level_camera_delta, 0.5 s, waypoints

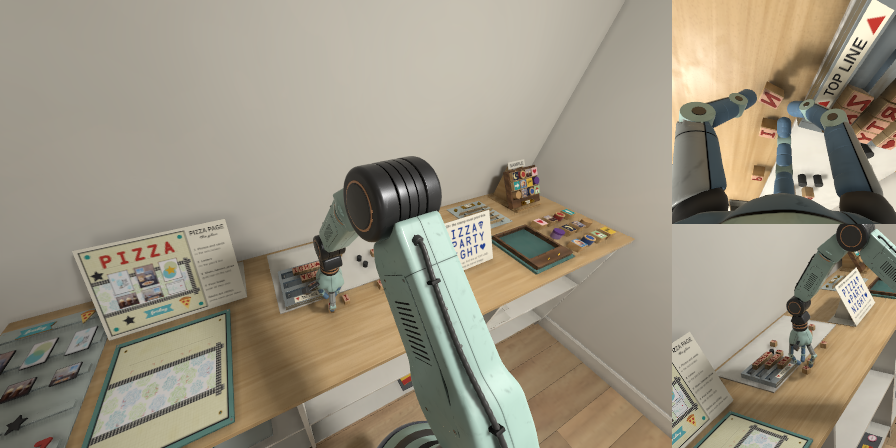R -20 686 459, 0 100 1, -17 -1 99, 31, tips 0 -43 146, 12 7 147, -12 7 147. Base. Camera 736, 0 62 79, 100 0 0

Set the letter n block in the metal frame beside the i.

R503525498500501500499t500500500i499500500m500500500
